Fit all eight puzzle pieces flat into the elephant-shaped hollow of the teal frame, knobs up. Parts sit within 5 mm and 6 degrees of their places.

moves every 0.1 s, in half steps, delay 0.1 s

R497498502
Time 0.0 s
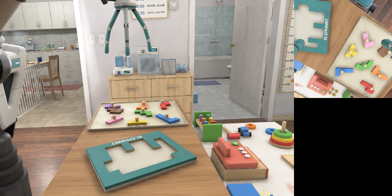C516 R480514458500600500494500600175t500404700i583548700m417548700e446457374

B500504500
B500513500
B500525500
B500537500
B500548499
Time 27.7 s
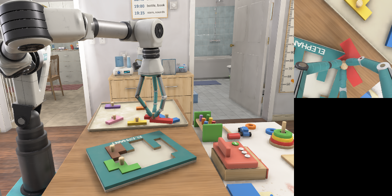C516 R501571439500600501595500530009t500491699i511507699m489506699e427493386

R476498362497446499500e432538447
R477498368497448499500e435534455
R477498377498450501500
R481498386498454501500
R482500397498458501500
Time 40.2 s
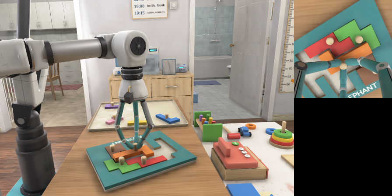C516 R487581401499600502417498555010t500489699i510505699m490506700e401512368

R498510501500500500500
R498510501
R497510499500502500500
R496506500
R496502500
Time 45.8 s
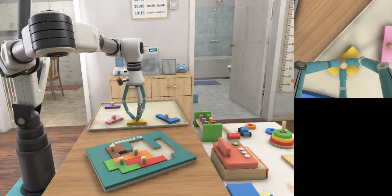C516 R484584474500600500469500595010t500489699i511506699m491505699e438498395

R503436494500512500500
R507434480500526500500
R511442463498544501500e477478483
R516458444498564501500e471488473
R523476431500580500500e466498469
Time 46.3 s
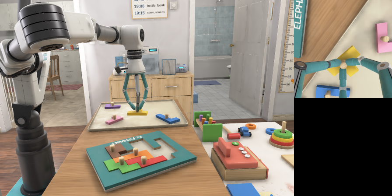C516 R487572467500600500495500600010t500489699i511506699m491505699e434493392

R525490423500588500500e467508466
R528496420500592500500e469508470
R526498421498592501500e468510472
R526498421498592501500m518492493e473508477
R526496421499592498500
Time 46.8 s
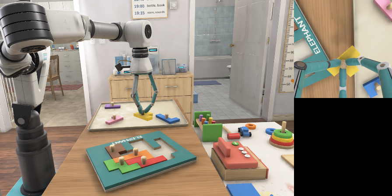C516 R493571449500600500562500579010t500489699i511506699m491505699e426495385

R526496421499592498500
R526498421499594498500
R526498421500594500500e482510485
R526498421500594500500e483506487
R528496420499592498500e487506489
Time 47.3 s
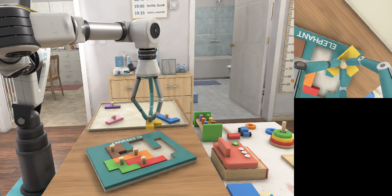C516 R499571430500600501599500516010t500489699i511506699m491505699e421497380

R527496422497590499500e489504493
R524496426497586499500e495504496
R521496432500580500500e495504496
R520498438499572498500e498506497
R516502444499564498500e498508497
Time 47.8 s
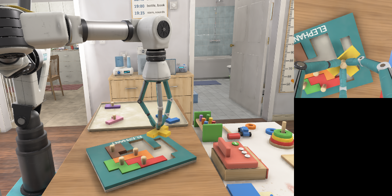C516 R505571415500600500590500456010t500489699i511506699m491505699e419497379

R514506453499558498500e502506499
R511516463500546500500
R508528474500532500500
R504536486
R499536494499508498500
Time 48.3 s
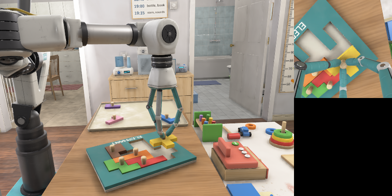C516 R508576405500600500567500426010t500489699i511506699m491505699e419499379

R497526499499502498500
hold
hold
hold
hold
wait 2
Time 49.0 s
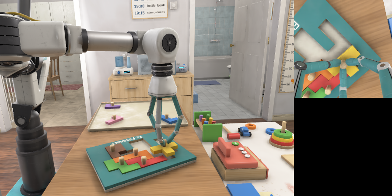C516 R508580405501600500566500425010t500489699i511506699m491505699e419501378

hold
R498496504
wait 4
R496500500497494499500
R496504500496490498500
R496508500
R497510502
R498510501i481490492
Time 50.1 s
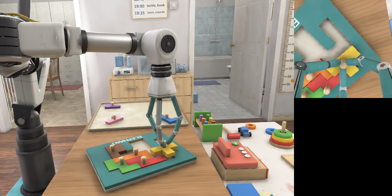C516 R508581404501600499570498428010t500489699i511506699m491505699e418501378

R498510501
R498510501
R498510501
hold
R498500501
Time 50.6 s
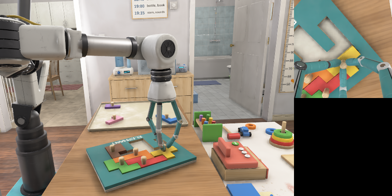C516 R508584404501600499570498428010t500489699i511506699m491505699e419502378

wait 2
Rt500508498i487493495m512494496
Rt500502499i496498499m504498499
Rt500499500i501500500m499500500
Rt500499500i501501500m499501500
Rt500498500i501501500m499501500
Rt500498500i502501500m498501500
Rt500494500i505503500m494504500
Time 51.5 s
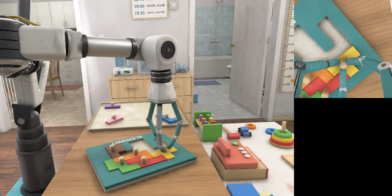C516 R508584404502600499570498428015t500486699i513508700m488507700e419502378

hold
Rt500496501
Rt500498501i501500500
R498494501
R497480502t500499500
R496464505
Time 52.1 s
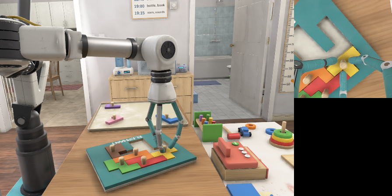C516 R508584404502600499570498428027t500480700i518510700m483510700e419502378

R488450519e498482501
R476446535
R462454559501498502500
R449468580
R435482600
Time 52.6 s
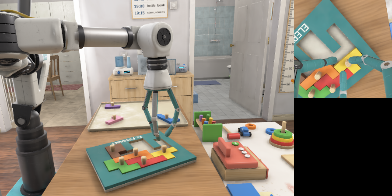C516 R504574411502600499570498429028t500479700i518510700m483510700e416499377

R427492614501498502500e496490500
R422494621501496502500e500484504
R422496621
R422498621
R422498621501498502500
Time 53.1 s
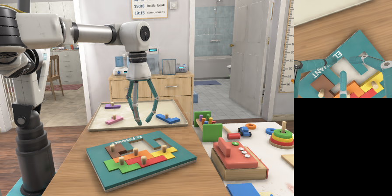C516 R487573437501600498571498430028t500479700i518510700m483510700e417496378

R420498622501496502500e529474527
R422498621
R426496616503498501500
R429498610504498502500
R437504599e539478540
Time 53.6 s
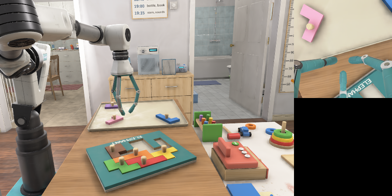C516 R470573464501600499573498431028t500479700i518510700m483510700e426489387

R443510589e538476543
R451520575501498502500
R459530561
R473542541
R485546522503498501500
